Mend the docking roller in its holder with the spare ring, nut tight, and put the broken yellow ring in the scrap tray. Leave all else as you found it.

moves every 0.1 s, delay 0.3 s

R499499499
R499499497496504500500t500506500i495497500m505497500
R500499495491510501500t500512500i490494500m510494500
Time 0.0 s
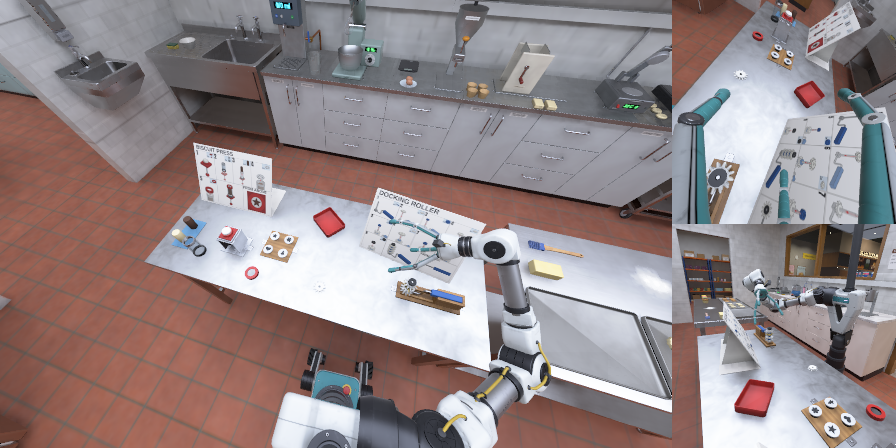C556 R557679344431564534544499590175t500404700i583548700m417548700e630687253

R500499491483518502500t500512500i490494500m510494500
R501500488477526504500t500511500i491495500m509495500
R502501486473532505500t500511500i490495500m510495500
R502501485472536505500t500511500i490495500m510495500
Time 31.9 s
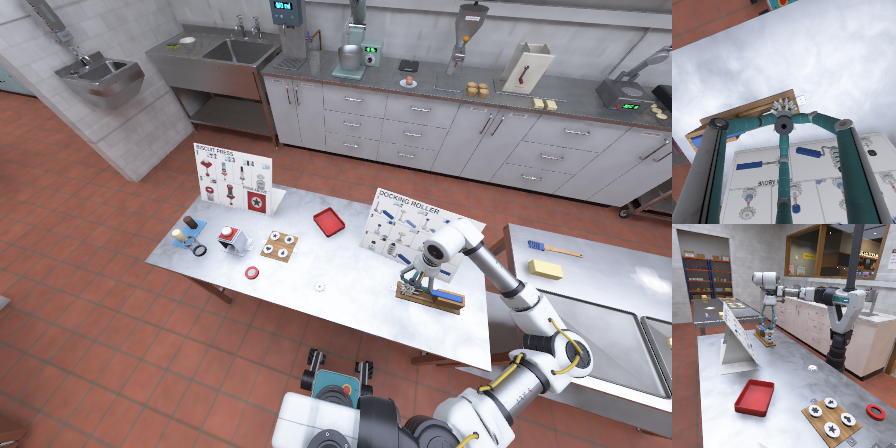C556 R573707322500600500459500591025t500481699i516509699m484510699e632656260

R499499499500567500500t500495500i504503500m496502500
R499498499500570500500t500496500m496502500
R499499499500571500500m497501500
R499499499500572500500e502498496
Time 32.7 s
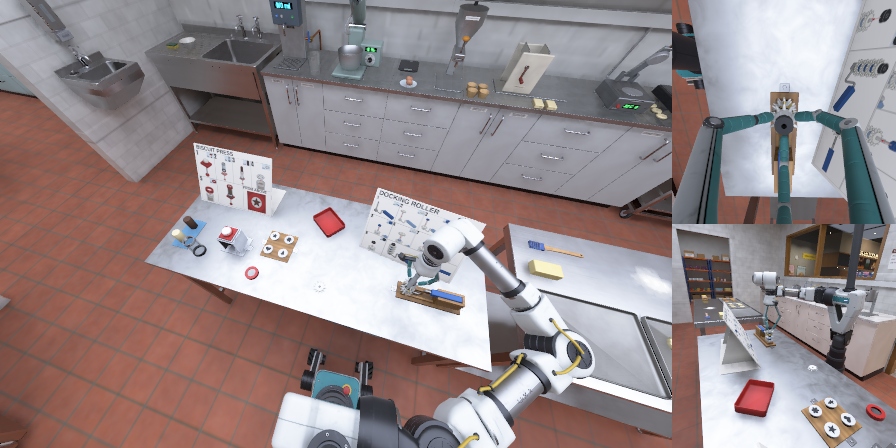C556 R573707322500600500579500561038t500475699i522513700m478513700e633655260

R499498499500572500500e502496496
R499498499500572499500
R499498499500572499500
R498499499500571499500
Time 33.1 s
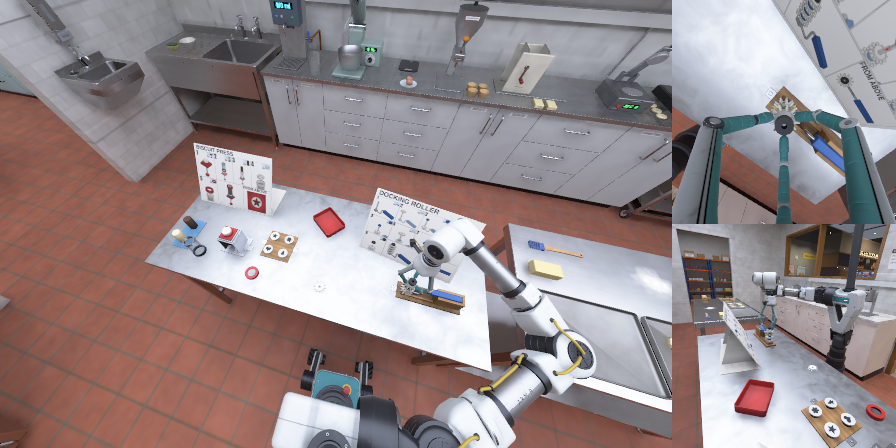C556 R573707322499600500598500481038t500475699i522513700m478513700e633655260

R498499500501571500500
R498499499501571500500
R499499499500572500500
R499499499500572500500e502497496
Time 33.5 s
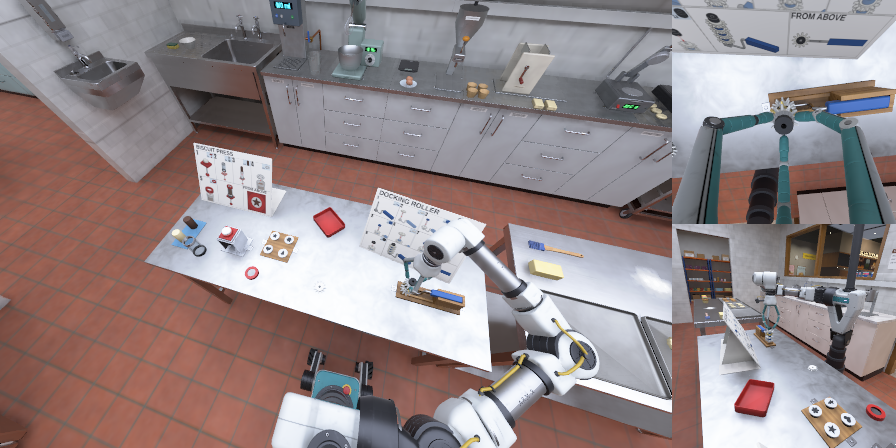C556 R573706322500600500549500413038t500475699i522513700m478513700e633654260

R499499500500572500500
R499498500500571500500
R499499499500571500500
R499499499500570500500
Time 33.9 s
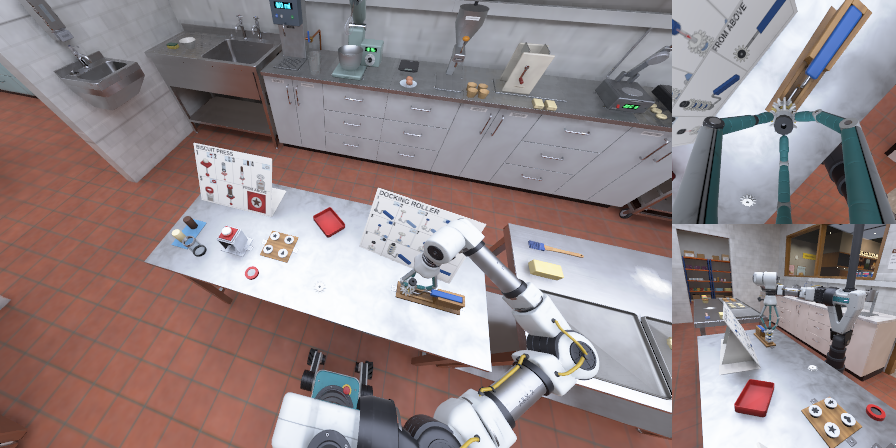C556 R573707322500600500467500406038t500475699i522513700m478513700e633654260

R499499499500562500500
R499498499500551500500e501497498
R499498499500532500500
hold
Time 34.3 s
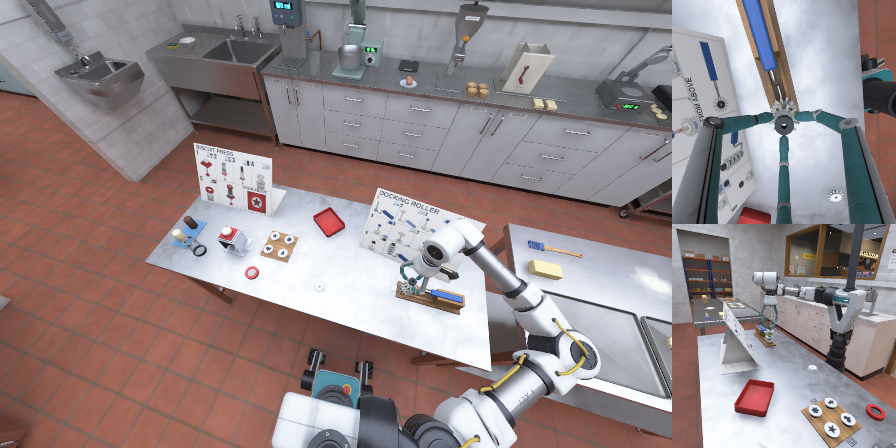C556 R573707322500600500407500463038t500475699i522513700m478513700e633653260

R498499499
R498499499500501500500
hold
hold
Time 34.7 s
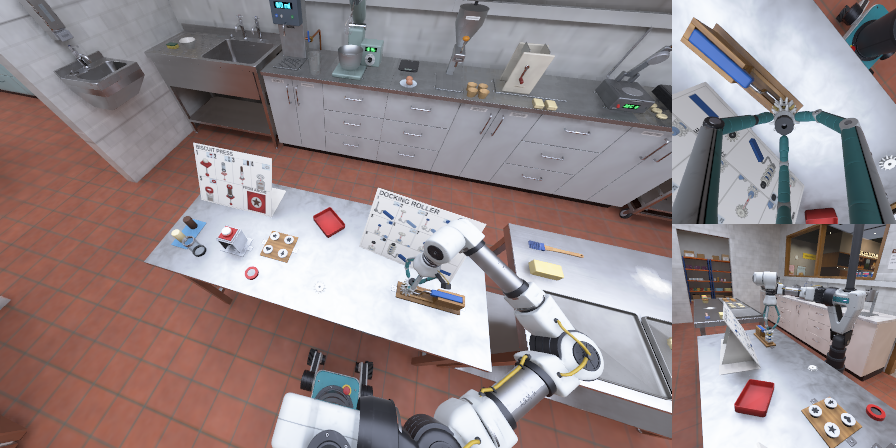C556 R573706322500600500400500508038t500475699i522513700m478513700e633652259

R499499499500499500500t500505500i495497500m505497500
R499499499500498500500t500510500i491495500m509495500
Rt500503499i495497498m505497498
R499498500500497500500t500499500i499499500m501499500
R499499499500485500500t500503499i495497498m505497498
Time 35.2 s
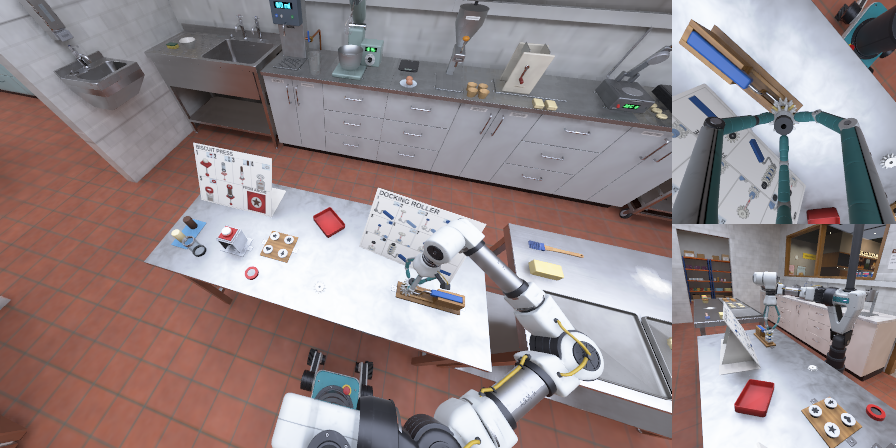C556 R573706322500600500400500509032t500478699i520512700m480511700e633652259

R499498499500470500500t500509498i490494497m511494497
R499499499500453500500t500511498i487492496m513493496
R498499499500440500500m514493496
R498498499500433499500i488491496
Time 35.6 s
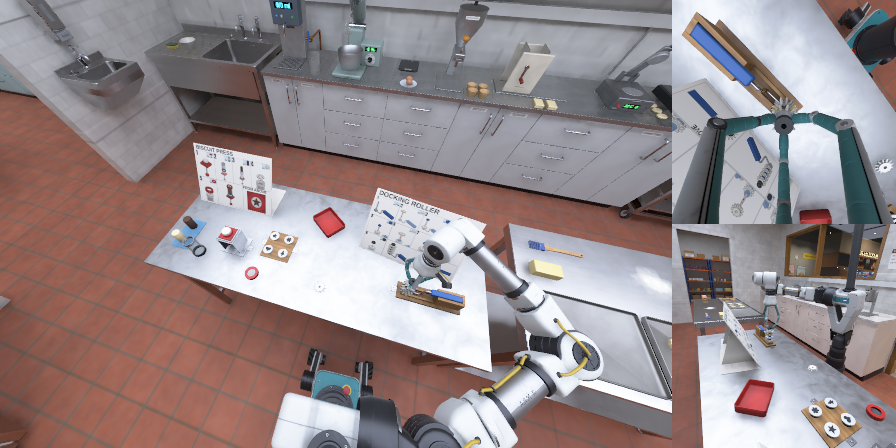C556 R573706322500600500400500498026t500480699i516510699m483509699e633652259

R498498499500429499500t500509497m514493495e502501497
R499499499500429500500t500510497
R499499499500428500500i487491495m515493495
R499499499500428500500t500511497
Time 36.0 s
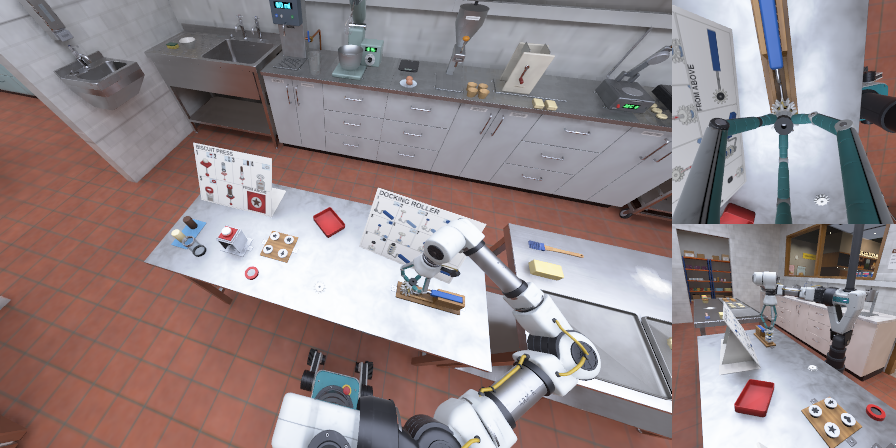C556 R573706322500600500425500434024t500481699i515510699m483509699e633653259

R499498500500428500500
R499498499500429500500e501501498
R499499499500429500500
R499498499501428500500
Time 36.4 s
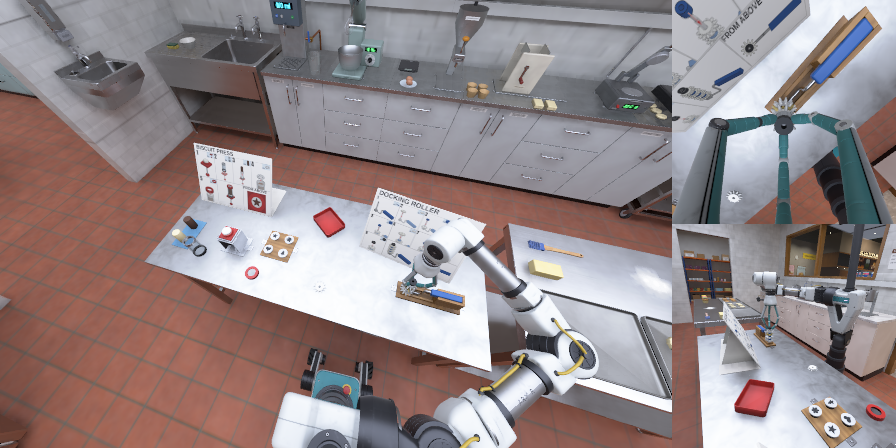C556 R573707322500600500501500400024t500481699i516510699m484509699e633654260

R498499499501428500500
R499499499500428500500
R499498499500429500500e501500498
R499498499500429500500
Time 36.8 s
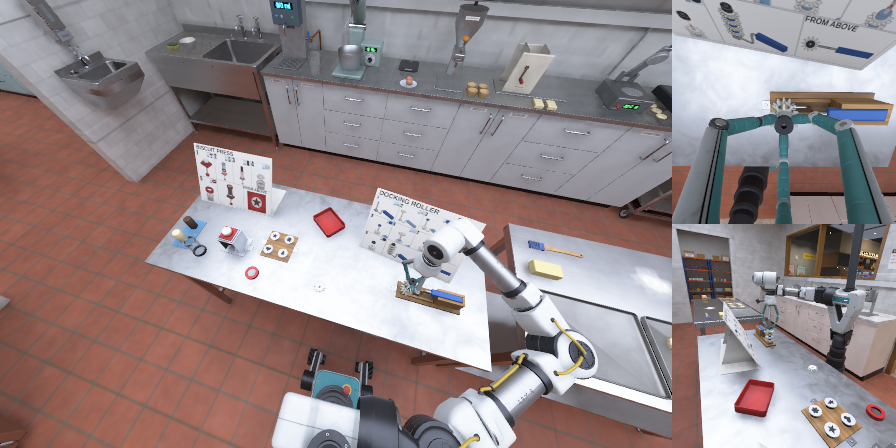C556 R573706322500600500576500435024t500481699i516510699m484509699e633654260

R499498499500429500500i486490495m516494495
R498499499500428500500
R498499500500428500500
R498499500500428500500e501501498
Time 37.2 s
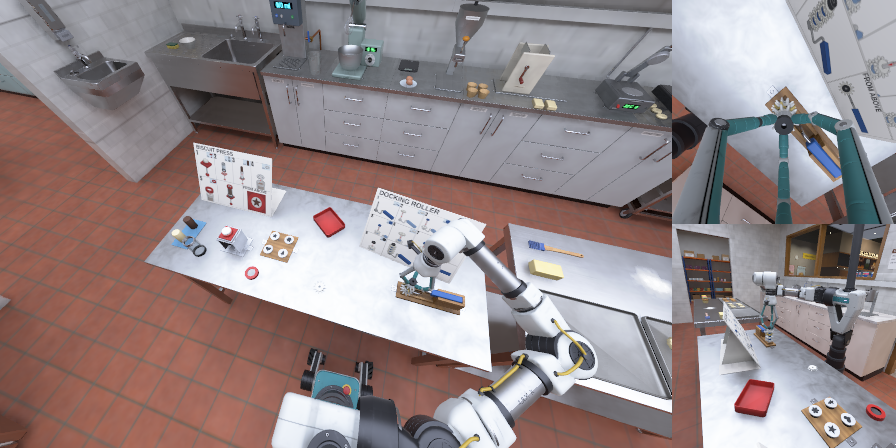C556 R573706322500600500599500515024t500481699i516510699m484509699e633654260

R499499499500428500500
R499498499500428500500
R499499499500430500500
R498499499500438500500i485492495m514492495
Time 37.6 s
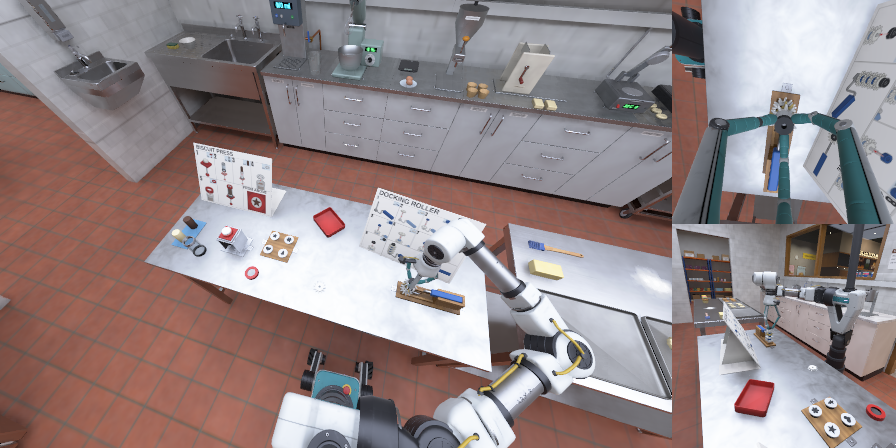C556 R573706322500600500553500585024t500482699i516510699m484510699e633656260

R498498499500450499500
R498496499500468499500
R498493500
R499492500500495500500m513491495
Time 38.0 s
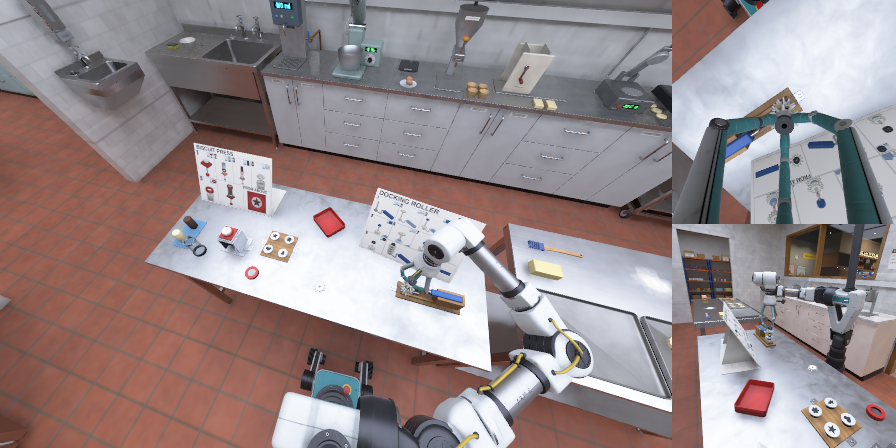C556 R573706322500600500477500597024t500482699i517509700m485510699e633656260

R499493499
R499495499
Ri484492494
hold
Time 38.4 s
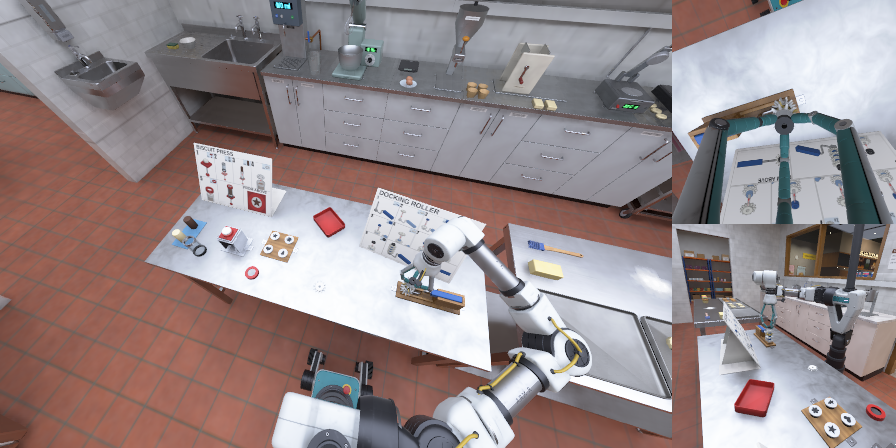C556 R573705322500600500457500590024t500482699i516509700m485510699e632656261

hold
R494493502500501500500
R488489507500503500500
R476496515501506500500e488496521
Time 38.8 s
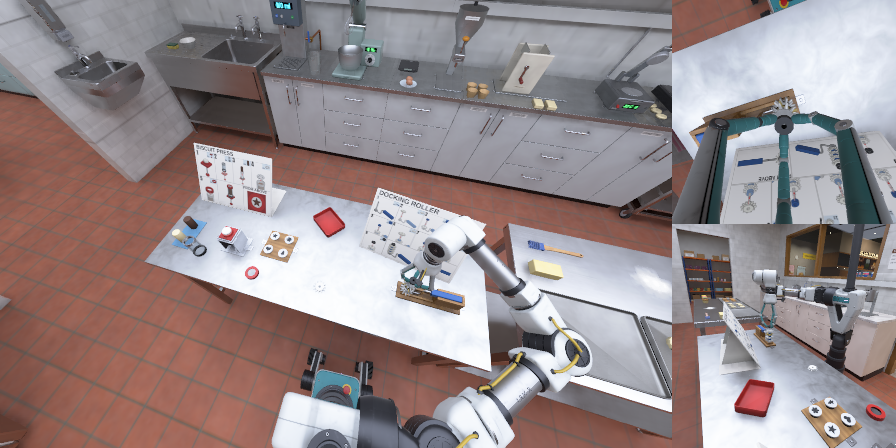C556 R573704322500600500457500590024t500482699i516510699m484509699e632656261

R466510522500510500500e483501528
R463528524500513500500
R465539523500515500500i486491495m515493495
R472550518501516500500
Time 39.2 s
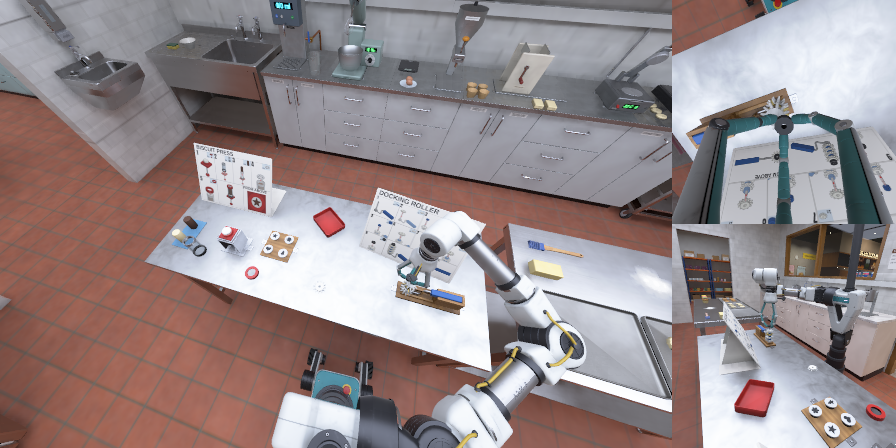C556 R568703325500600500462500592024t500482699i516510699m484509699e630654265

R479554514501516500500
R486552508501513500500
R491545504501510500500
R495535501501506500500
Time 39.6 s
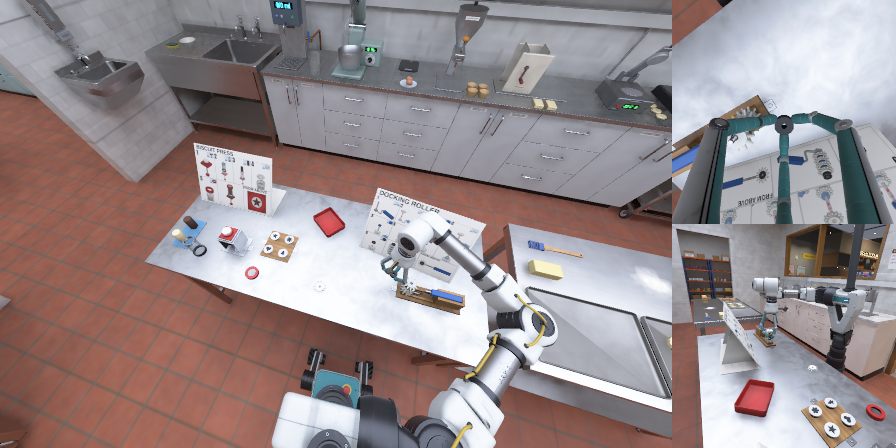C556 R558717333500600499479501598024t500482699i516509699m484509699e623659275

R497525500
R499514499
hold
Ri485493495
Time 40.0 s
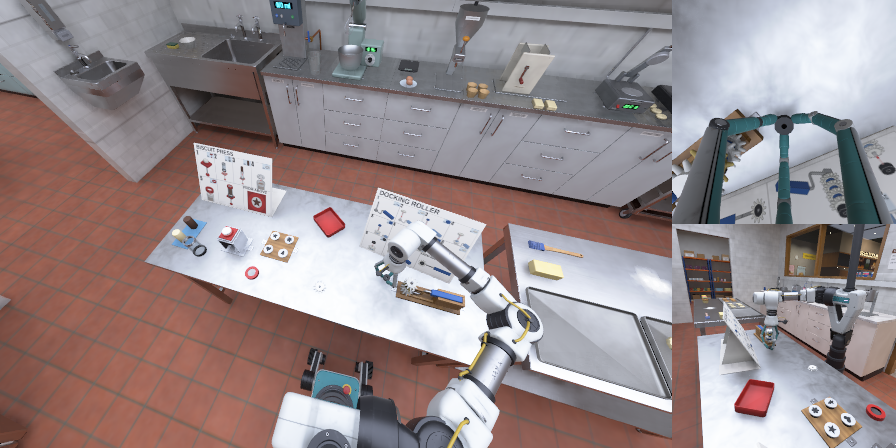C556 R555732335500600500490500599024t500482699i516509699m484509699e621666277

hold
hold
R498499500500502500500t500505499i493496498m507496498
Rt500499500i500499500m501500500
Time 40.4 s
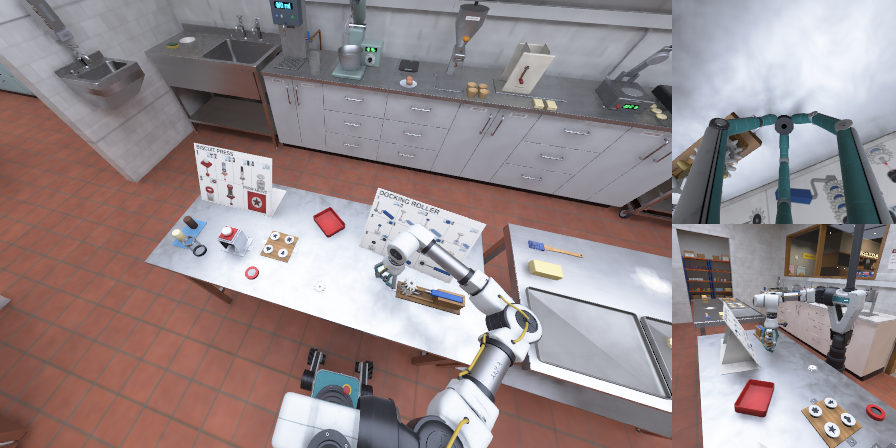C556 R555735335500600500490500600024t500482699i516510699m484509699e621668277

R499499500500502500500i501500500m499501500
R499498499t500498500i501501500m499501500
Rt500498500i502501500m498501500
R499495499t500497500i502501500m498501500
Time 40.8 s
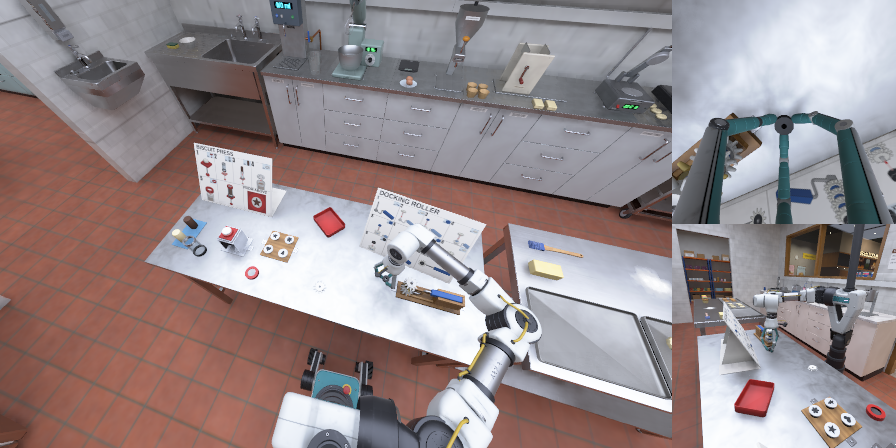C556 R555735335500600500492500600026t500480699i517510700m483510700e621668277

R499487499t500492500i507504500m493504500
R499477499t500491500i508505500m491505500
R501464497500502500500t500493500
R505453495500503500500
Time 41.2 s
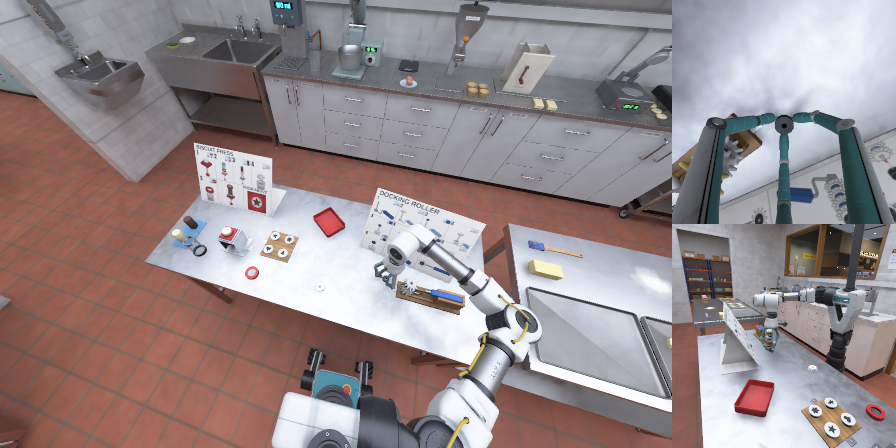C556 R555734335500600500492500600032t500477699i519511700m481511700e621668277

R511446490500504500500
R518445486500505500500
R527449480500505500500
R533457475499505500500e523476468
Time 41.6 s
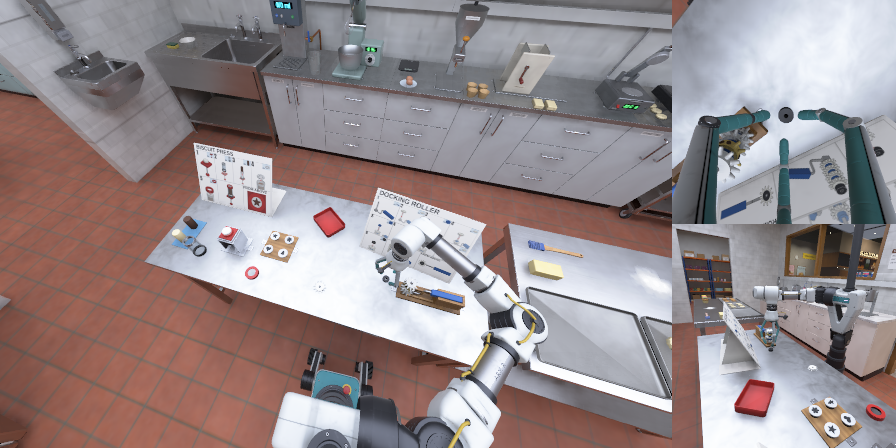C556 R556722334500600500495500600049t500469699i527516700m473516700e622664277

R535473473499505500500e524476462
R532490475
R522504483
R511513491500501499500
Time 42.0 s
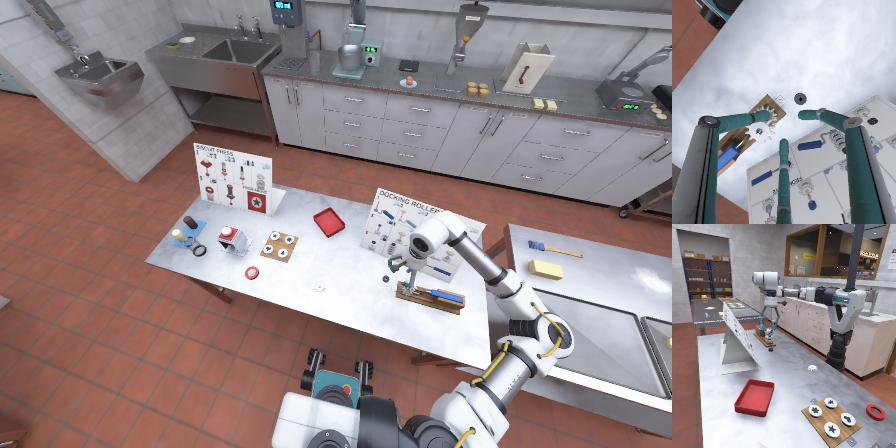C556 R566705327499600500501500600050t500469699i527516700m473516700e627656269

R503517497
R499516499
R499510499
hold
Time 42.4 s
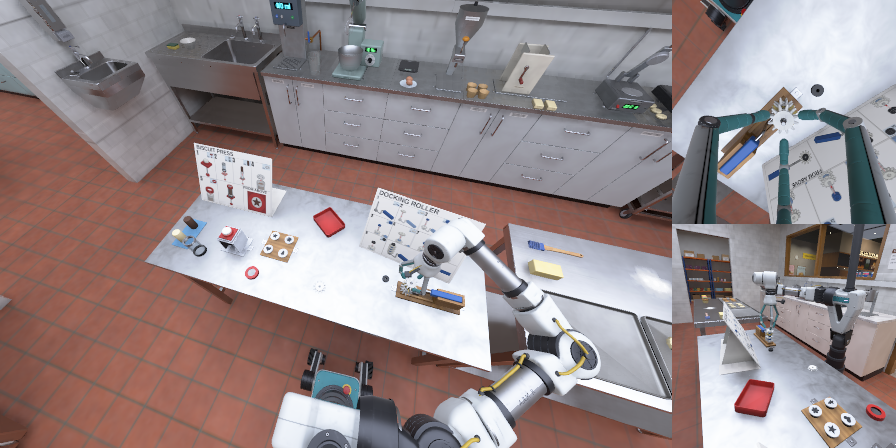C556 R573707322500600500503500600050t500469699i527516700m473516700e633653260

hold
hold
Rt500503500i497498500m503498500
Rt500508500i495497500m508495500
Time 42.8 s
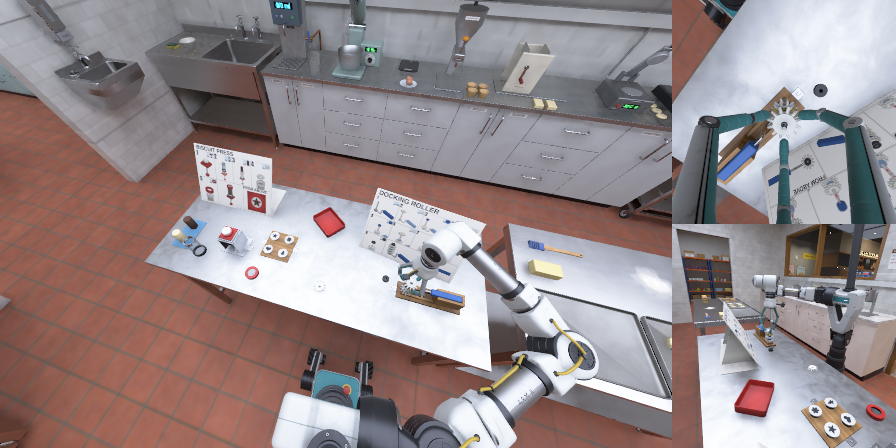C556 R573711322500600500503500600050t500469699i527516700m473516700e633655259

Rt500505500i495497500m505497500
Rt500505500i495497500m505497500
Rt500501500i499499500m502499500
Rt500505499i494496498m507496498
Rt500510497i488493496m513493496
Rt500512497i485491495m516491495
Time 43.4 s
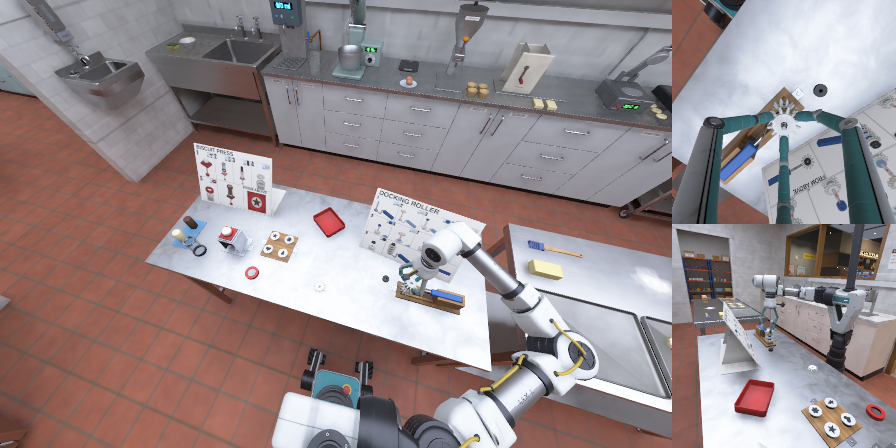C556 R573711322500600500503500600038t500475700i522513700m478513700e633655259

R498498499
R498489499i487492496
R498478499500501500500
R495464498500504500500
R490457494500508500500i486493496
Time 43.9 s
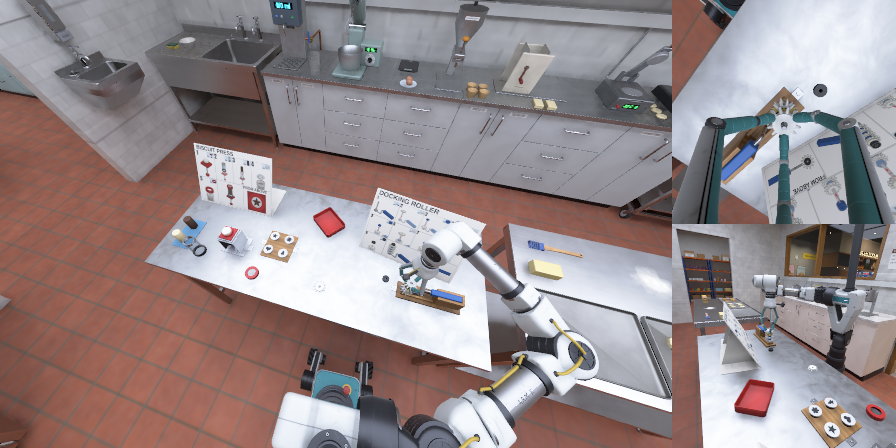C556 R573711322500600500503500600031t500478699i519511699m481511699e633655259

R476463488500513500500e495478507
R463478480500518500500e493478509
R459503478499521500500e494488509
R462524480499522500500e496500508
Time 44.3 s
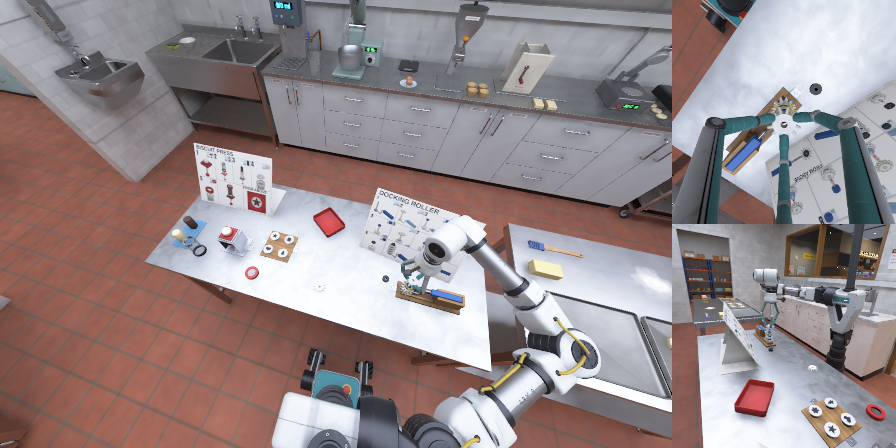C556 R572701322500600500508500600031t500478699i519511699m481511699e632651261

R471541484499522500500e498512506
R478550487500523501500
R484555490500523501500
R488558493500522501500
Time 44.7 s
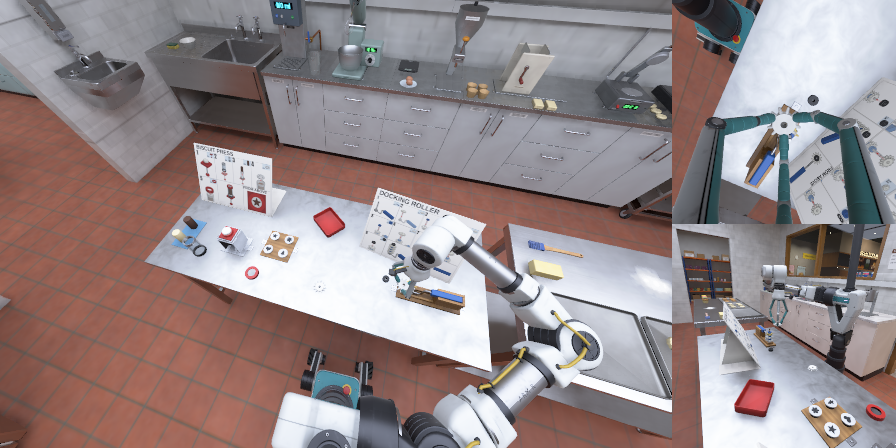C556 R560699315500600500530500595031t500478699i519511699m481511699e630646265

R492555496500519500500
R495550497500515500500
R497538498501510500500
R498527498501506500500
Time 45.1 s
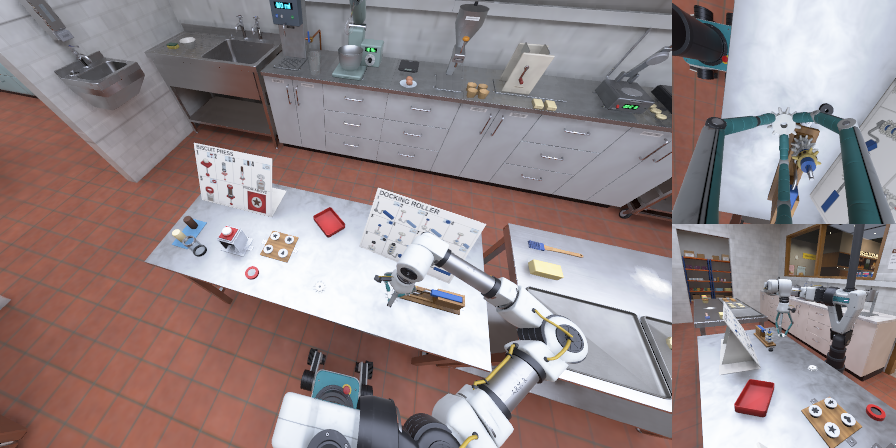C556 R554718312500600500555500584031t500478699i519511699m481511699e629653267

R499515499
hold
hold
hold
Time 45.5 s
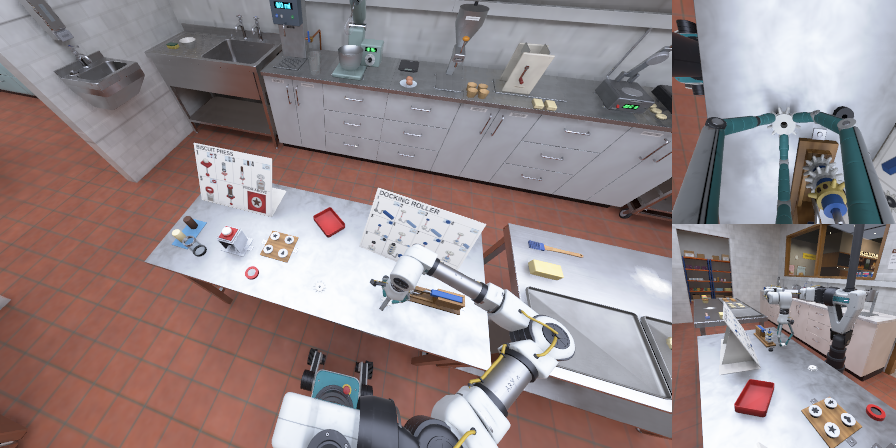C556 R553733311500600500566500575031t500478699i519511699m481511699e629660267

R499499499500501500500t500507498i490495497m510494497
Rt500502499i497498499m503498499
R499499499500501500500t500499500i501500500m499500500
R499499500500501500500t500499500i501501500m499501500
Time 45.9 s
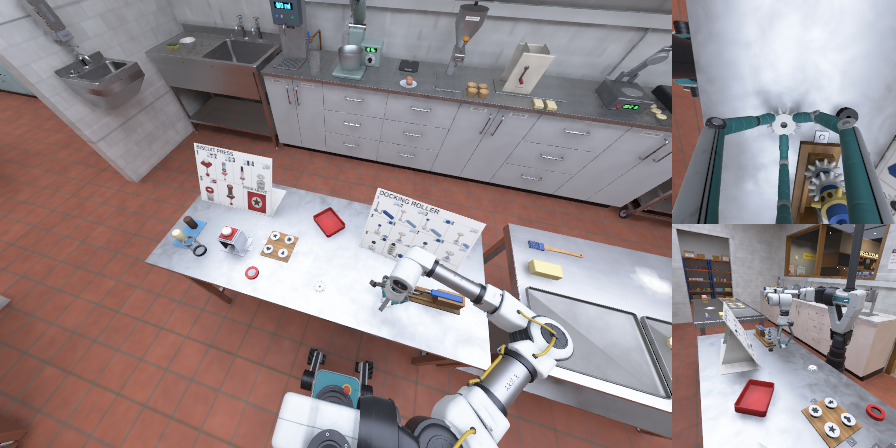C556 R553734311500600500567500574030t500478699i519511699m481511699e629661267

R499498500t500498500i502501500m498501500
R499496500t500498500i502501500m498501500
R499486499t500494500i505503500m494503500e503492497
R500475500t500490500i509505500m491505500e503487497
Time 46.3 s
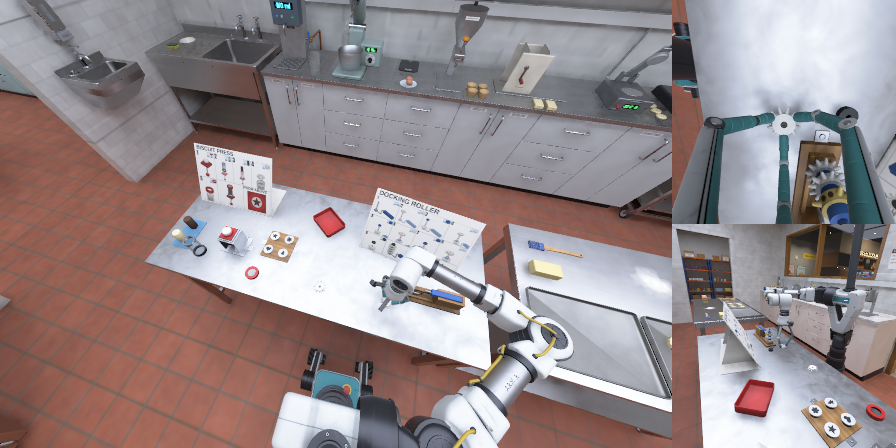C556 R553734311500600500568500573033t500477699i520511699m480512699e629661267

R506460503e504481494
R514449508500499500500
R525444513t500499500i501501500
R532446517
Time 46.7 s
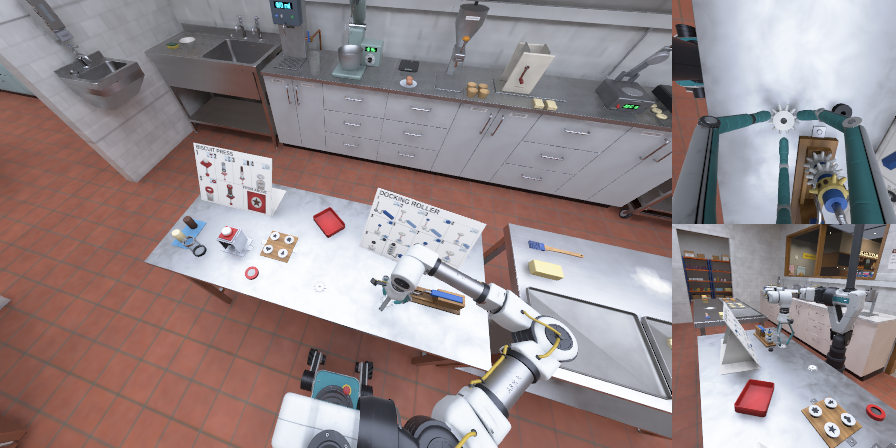C556 R553729311500600500568500573050t500468699i527515699m473515699e629658266

R539454520500499500500
R540465521
R532484517
R520501510
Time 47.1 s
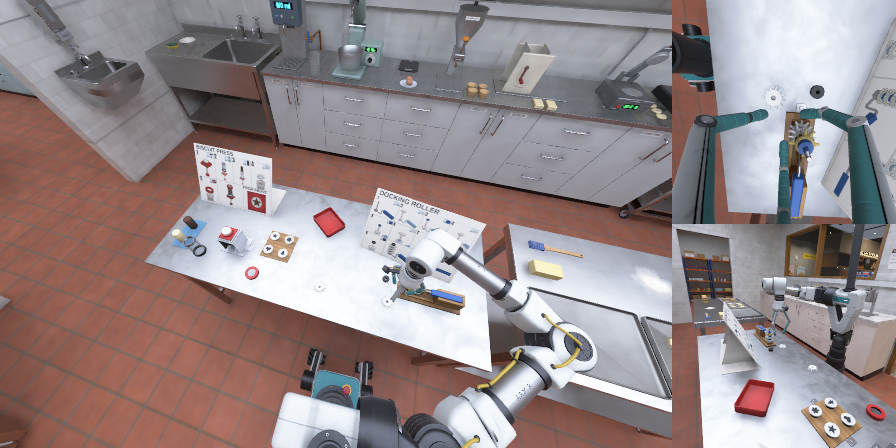C556 R562711316499600500568500574056t500466699i530517699m470517699e631651263

R508513505
R502518501
R500518500
R499517499
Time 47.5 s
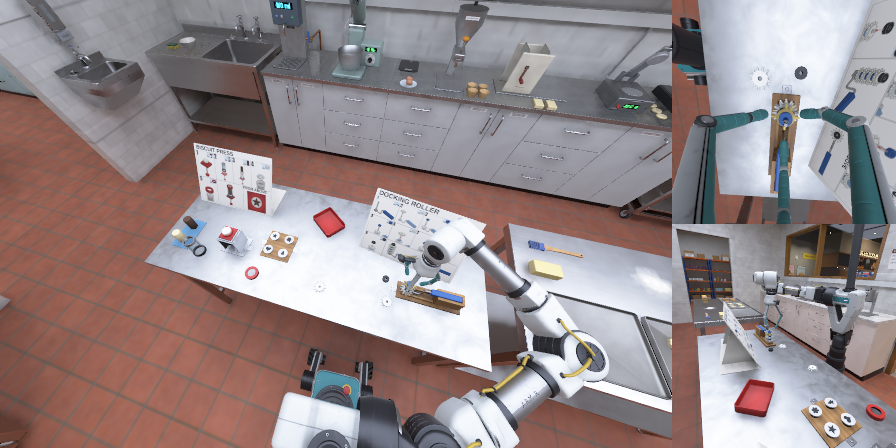C556 R572706322499600500567501574056t500466699i530517699m470517699e633649259

R499511499
hold
hold
hold
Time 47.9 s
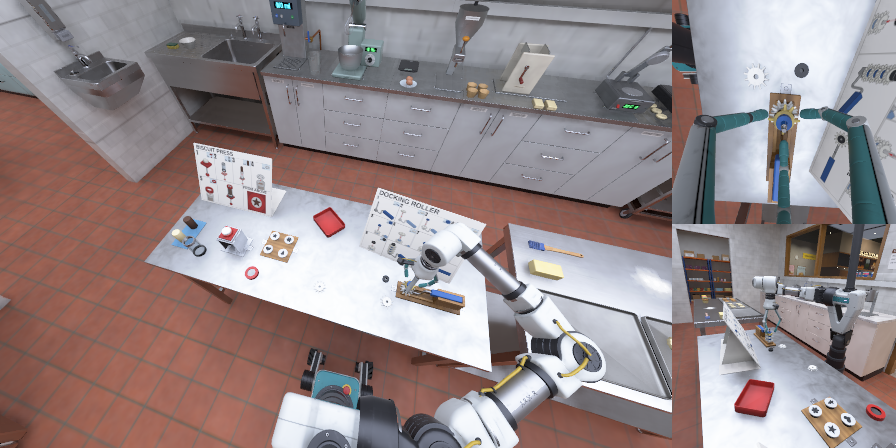C556 R573713322499600500567500574056t500466699i530517699m470517699e633652258

Rt500501500i498499500m502499500
Rt500507500i493496500m507496500
Rt500511500i490494500m510494500
Rt500510500i490494500m510494500
Rt500510500i490495500m510495500
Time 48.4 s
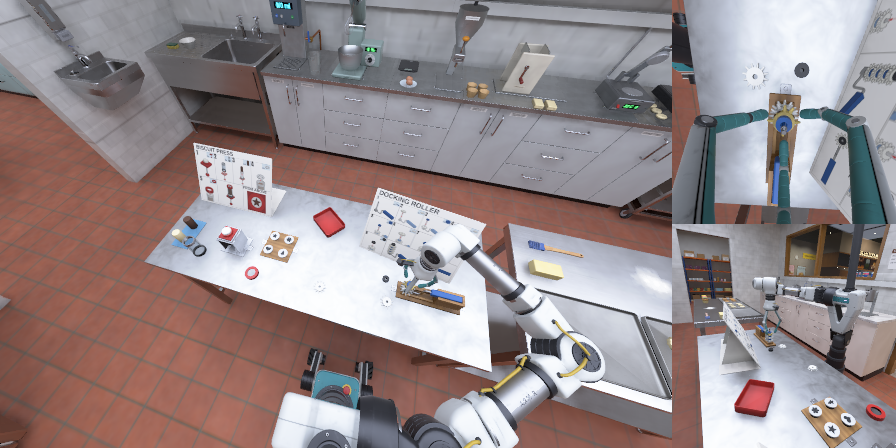C556 R573714322499600500567500574054t500466699i529517699m471517699e634653258

Rt500501500i498499499m503499499
Rt500505499i493496498m508496498
Rt500502501i498499501m502499501
Ri498499501m502499501
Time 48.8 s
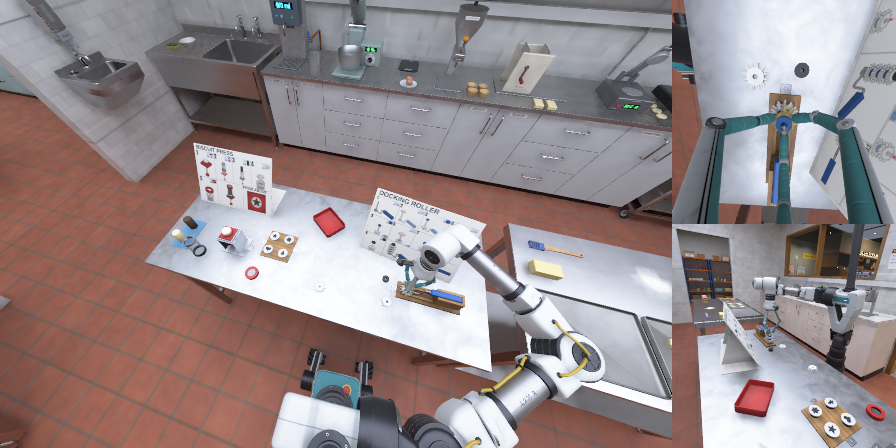C556 R573714322499600500567500574026t500480699i516510699m484510699e634653258

Rt500499500m501499500
Rt500503498i494496497m507496497
Rt500508497i489493495m512493495
R498498499t500509497i488493495m512493495
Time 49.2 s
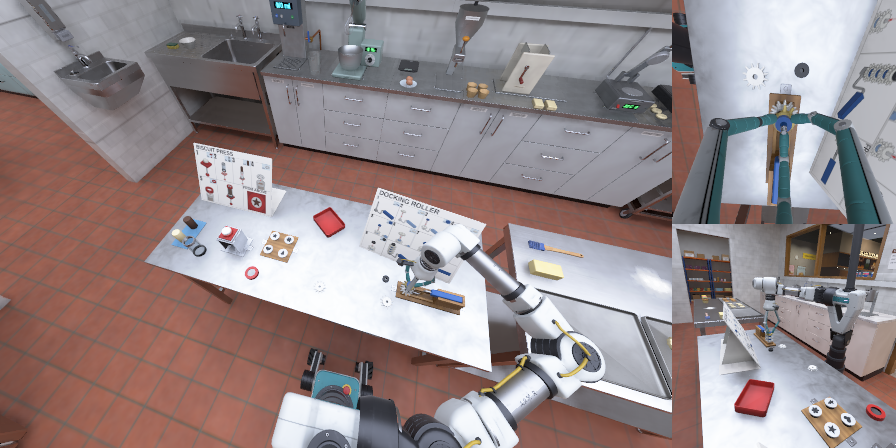C556 R573713322499600500567500574024t500481700i516509700m485509700e634653258

R498489499
R498479499e500490499
R499467498500499500500t500507498
R499461493
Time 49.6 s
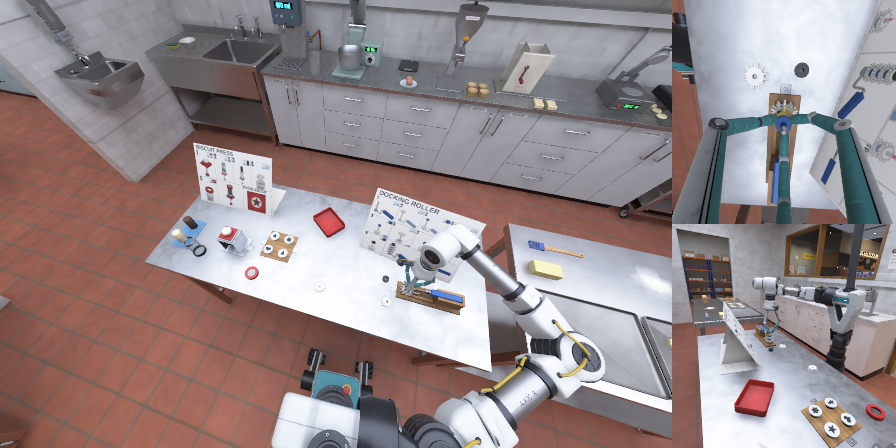C556 R573713322500600500567500574021t500482698i514508699m486508699e634653258

R499464478500498500500
R500474462500496499500
R500495450500495499500
R500516448499494500500
